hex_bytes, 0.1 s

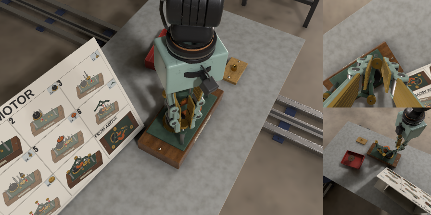R 53 669 442, 0 100 -2, -95 -1 -32, 24. Camera 834, 0 81 58, 100 0 0

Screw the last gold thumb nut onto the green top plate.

7F77F97FD8008047F7E5D
